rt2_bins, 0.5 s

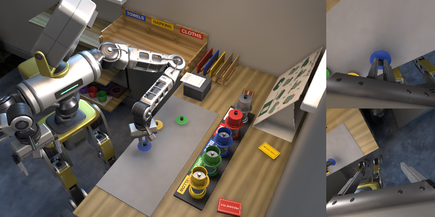R 287 -227 348, 0 0 -100, 0 -100 0, 110. L 298 180 75, -1 0 -100, -47 -88 0, 14. Base. Camera 994 -350 1209, -50 47 -73, 69 72 -2

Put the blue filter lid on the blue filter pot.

0 128 128 128 128 128 128 0 186 186 166 128 127 128 233 128 128 128
